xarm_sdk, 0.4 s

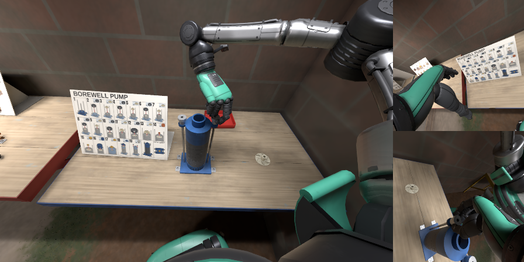R 412 -208 1038, 0 2 -100, -94 -34 0, 19, tips 15 30 124, 23 64 125, 5 64 125, -10 43 56, -22 42 51. L 426 247 1210, 0 0 -100, -100 0 0, 96, tips 15 12 123, 21 -106 124, 4 -106 125, -13 -107 122, -28 -104 102. Base. Head -20 40. Camera 130 -29 1308, 64 -26 -72, -34 -94 4
right.set_servo_cartesian([412.0, -208.3, 1038.4, -179.8, 1.0, -70.3])
right.set_gripper_position(165)
right.move_thumb(15.1, 30.3, 124.2)
right.move_index(23.5, 63.9, 124.9)
right.move_middle(5.2, 64.1, 125.4)
right.move_ring(-10.3, 42.8, 55.6)
right.move_little(-22.2, 41.8, 51.1)
left.set_servo_cartesian([426.4, 246.9, 1210.3, -179.8, 0.1, -89.9])
left.set_gripper_position(850)
left.move_thumb(15.1, 12.0, 123.1)
left.move_index(21.1, -105.7, 124.2)
left.move_middle(4.0, -106.2, 125.3)
left.move_ring(-12.5, -106.9, 121.5)
left.move_little(-28.1, -104.4, 102.2)
base.move(0.0, 0.0, 0.0)
head.move(-20.0, 40.1)

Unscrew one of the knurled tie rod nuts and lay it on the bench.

right.set_servo_cartesian([410.7, -209.2, 1040.1, -180.5, 0.2, -54.3])
right.set_gripper_position(32)
right.move_thumb(15.9, 57.5, 114.2)
right.move_index(21.5, 49.9, 120.9)
right.move_middle(5.2, 50.3, 119.5)
right.move_ring(-10.6, 42.2, 56.0)
right.move_little(-21.8, 41.9, 51.3)
left.set_servo_cartesian([425.6, 246.9, 1210.1, -179.8, 0.1, -89.9])
base.move(0.1, -0.1, 0.0)
